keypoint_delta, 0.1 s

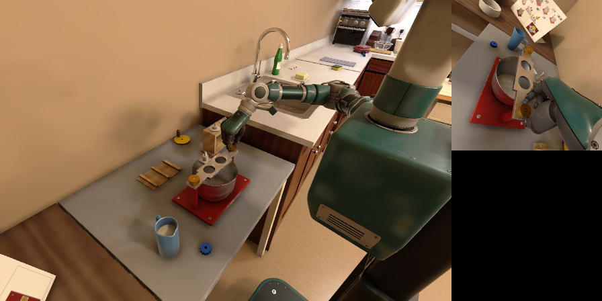R 59 476 692, -1 100 0, -78 -1 -63, 8, tips 3 30 123, 18 62 125, 6 45 70, -10 41 63, -22 41 56. Base. Camera 627, 4 58 81, 100 -7 0

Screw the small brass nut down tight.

R501498501491501495504501506t514506499i498495498m500500500r500500500l500500500 B500500500
